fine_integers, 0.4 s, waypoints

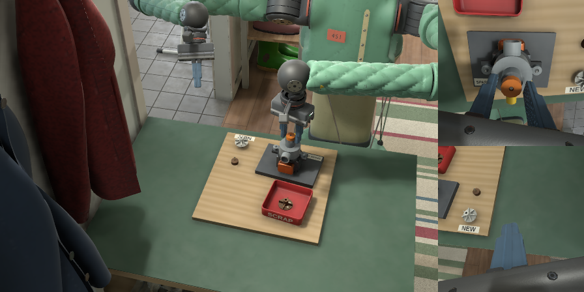R 573 -437 1002, 64 18 -74, 28 -96 0, 0. L 710 -123 968, 0 0 -100, -34 -94 0, 35. Base. Camera 1878 28 2052, -69 -22 -69, -26 97 -5
57332,-43698,100223,-28174,-3977,-10776,0,71014,-12268,96765,30931,-5481,-17,3536,0,0,0

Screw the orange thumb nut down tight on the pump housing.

57329,-43691,100197,-28171,-3977,-10771,2,71069,-12310,96748,30391,8093,-15,3536,-12,4,0
